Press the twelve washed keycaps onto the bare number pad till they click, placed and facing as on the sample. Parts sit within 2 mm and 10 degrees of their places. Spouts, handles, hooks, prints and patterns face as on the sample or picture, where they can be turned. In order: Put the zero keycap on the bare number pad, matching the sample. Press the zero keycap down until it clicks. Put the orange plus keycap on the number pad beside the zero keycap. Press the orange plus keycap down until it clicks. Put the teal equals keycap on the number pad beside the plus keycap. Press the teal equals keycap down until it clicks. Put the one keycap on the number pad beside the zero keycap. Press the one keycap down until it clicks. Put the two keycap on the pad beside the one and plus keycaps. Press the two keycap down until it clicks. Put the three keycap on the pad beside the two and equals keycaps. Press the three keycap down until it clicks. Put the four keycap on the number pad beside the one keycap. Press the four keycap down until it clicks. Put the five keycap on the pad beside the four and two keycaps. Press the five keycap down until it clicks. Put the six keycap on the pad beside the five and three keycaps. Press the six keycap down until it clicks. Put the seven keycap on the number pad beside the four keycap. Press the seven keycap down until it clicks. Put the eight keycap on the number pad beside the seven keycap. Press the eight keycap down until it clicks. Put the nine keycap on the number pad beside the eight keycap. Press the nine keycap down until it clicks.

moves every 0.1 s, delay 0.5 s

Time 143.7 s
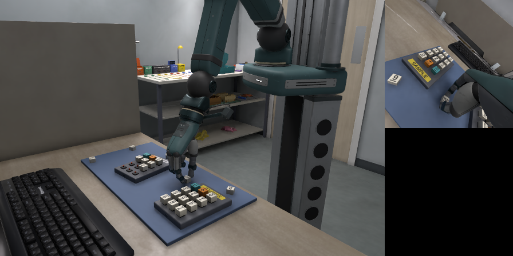C517 R497582417509599510439513422005t515533624i515562625m507544571e532447469

R505502503501469525500t499502500i501497499
R505502503499476523500
R504502502498484518500
R502502501499491510500
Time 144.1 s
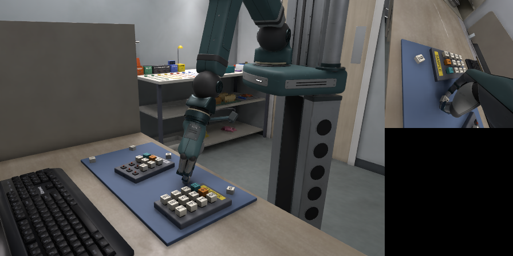C517 R498582416476595518481513403005t515533624i515562625m507544571e535447467

hold
hold
R500500501500500500500t501502499i500499500
Rt500501500
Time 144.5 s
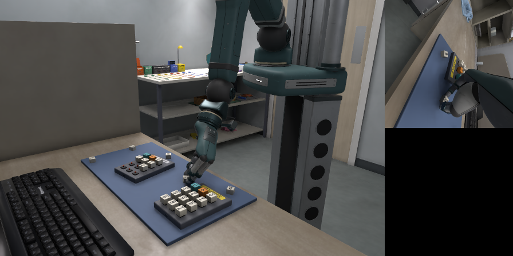C517 R499582417441581502516513402005t514532625i516561625m507544571e536449465

R500500500t500499500i500501500
R500499500t500496500i500503500
R500493500t500494500i500505500
R499488500500501499500t500494500
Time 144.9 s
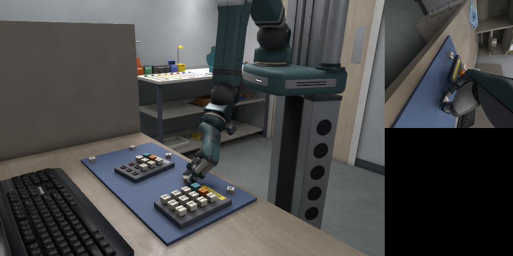C517 R499582417437577498520514403005t514532625i516561625m507544571e536450464

R499488500499503497500t500497500m500500502
R499492500498506494500t501499500
R497494499496513489500i499501500m500500502
R496496499494519484500m500500502
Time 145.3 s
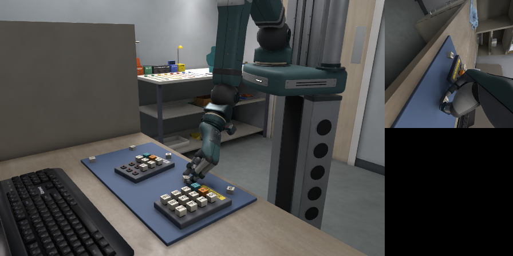C517 R499581417437577498520514403009t514530625i516563625m507544571e536449465

R495497499492527479500
R494498500490532475500
R493498500490535474500
R493499501490536474500
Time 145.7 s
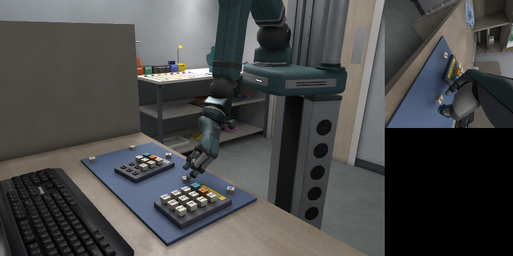C517 R499577417442581501514511402014t515526625i516567625m507543572e537445467

R493499501490537475500
R494500502491537476500
R495501502492532480500
R496502502494527484500
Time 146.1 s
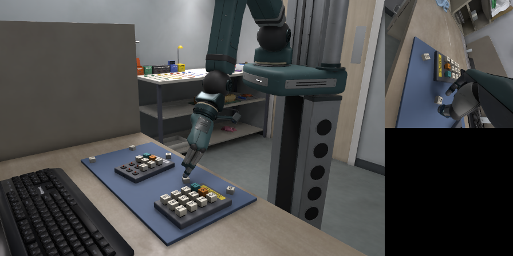C517 R498577417473596507475500403015t515526625i515568625m507543574e535444470

R497502501496518489500
R498502501498511494500
R499506501
R499509501
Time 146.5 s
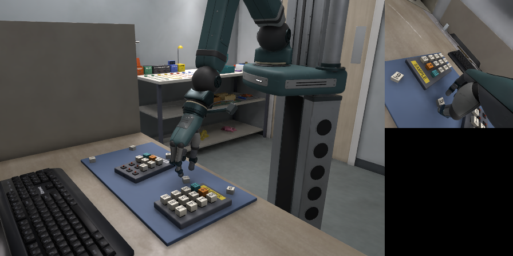C517 R496577417510599499429506429015t515526625i515568625m507543574e533444471

R500509501500500500500
R500507500
R500504500
hold
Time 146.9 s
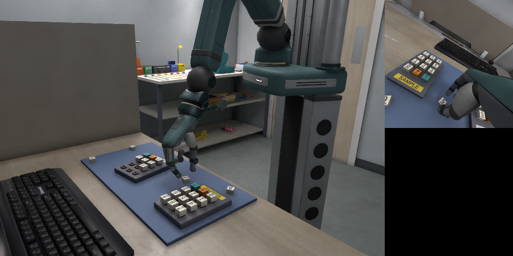C517 R496578417523597489416514448015t515526625i515568625m507543574e531445471

hold
hold
hold
R499500500498504499500t500506500i500495500
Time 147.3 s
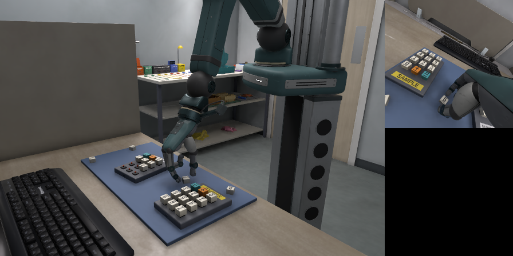C517 R496581417523597489416514448015t515526625i515568625m507543574e530447470

R499500499496507498500
Rt500506500i500495500
Rt500505500i501495500
R500500500503494502500t500505500i501495500
R500500499506487505500t500502499i500498499
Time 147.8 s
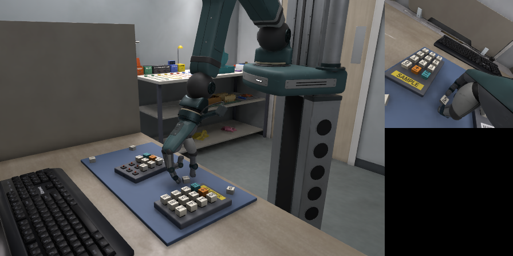C517 R496581417523597488415514449013t515527625i515567625m507543574e530448470

R501500497510478508500t500503499i500498499m500500499
R502500496512471510500m500500498
R504500496512468512500m500500497
R504500497511468513500
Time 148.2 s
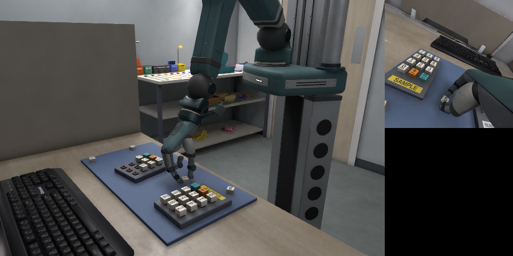C517 R496581416523596487414514450005t515532625i516562626m507543574e530448470

R504500498508473512500
R503500499505481509500
R502500500502490504500
R501501500501497501500
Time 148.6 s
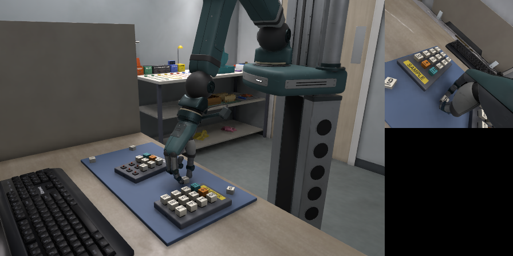C517 R496582416510599509437513423005t515533625i515562625m507544572e531448469

hold
R500500500
Rt500502499
Rt500501500i500499500
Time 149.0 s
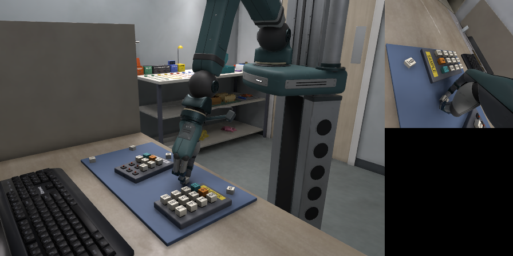C517 R496581416493598518460514409005t515533625i515562625m507544571e533448468

R500500500500499500500t500499500i500501500
Rt500497500i500503500
R500499500499501500500t500495500i500505500
R498499501499505498500t501494500i500506500m500500502
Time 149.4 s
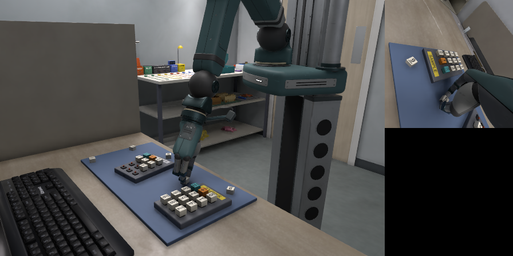C517 R496581416493598518461514409005t515533625i515562625m507544571e533448468

R497499502498508496500i500503500
R497500501498509496500t500498500
R498500501498508496500m499500502
R499500500499505498500
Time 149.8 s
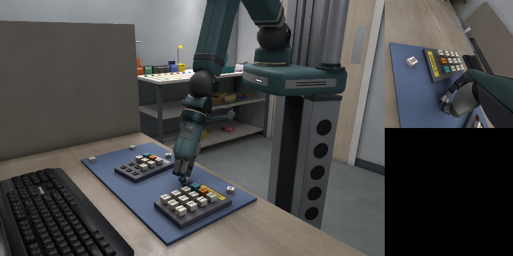C517 R496581416493598518461513409009t515530625i515565625m507544571e533448468

R500500500499502499500
hold
hold
hold
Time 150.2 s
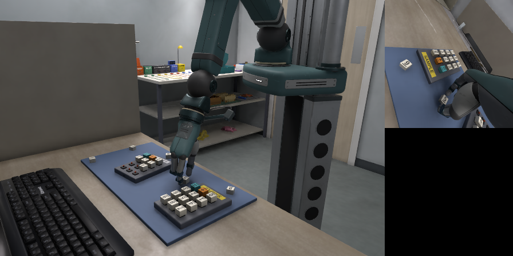C517 R496581416499599516452514413015t515526625i515568626m507544573e532448468

R500500499500499500500t500506500i500495500
R500500498
Rt500506500i500495500
Rt500506500i500494500
Rt500505500i500494500
R500499500t500501499i500498499
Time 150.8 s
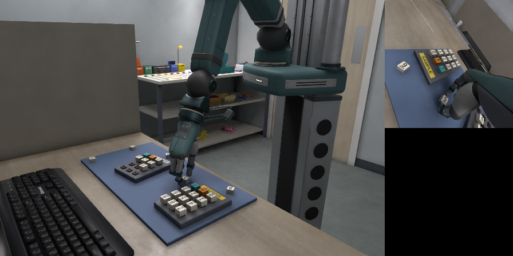C517 R496581416501599515450513415015t515526625i516568626m506543574e532448468

R500497500t501505498i501495498m500500499
R500495500t501506498i501495498m500500497
R500491500t501507498
R499487501500501500500i500495499m500500497
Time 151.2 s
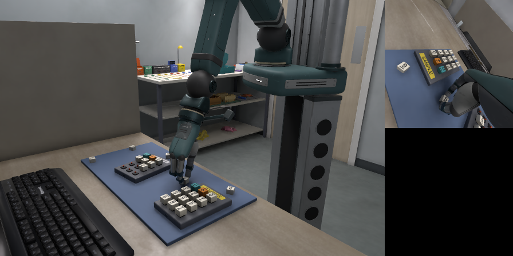C517 R496581416501599515450514414006t515532625i516562626m506543574e532448468

R495482502m500500497
R489479505501502499500t500505499m500500497
R478480509502505499500
R466484514502507498500i501494498m500500497
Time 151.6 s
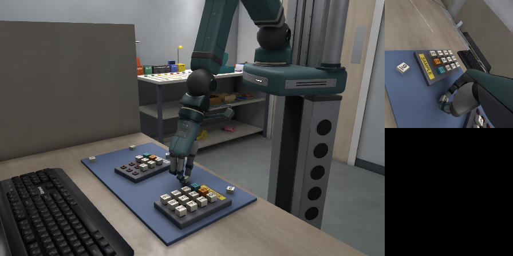C517 R496580415501599515450513414005t515533624i516561625m506544573e533446469

R453491519503509498500
R446497522504510497500
R450502521503509498500
R458505518502507499500
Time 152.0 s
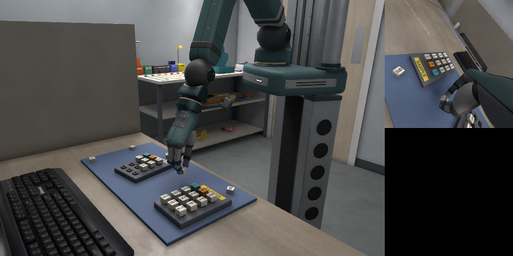C517 R493572417502599516448514416004t515533624i515561626m506544569e533442473

R471510513502505499500
R483513508
R492509504500501500500
R497503502
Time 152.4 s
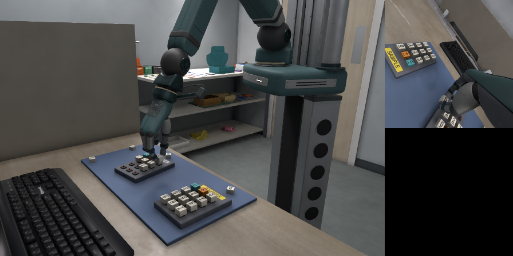C517 R473569424508598520438520424005t515533625i516561625m506544567e524445478

hold
hold
hold
hold
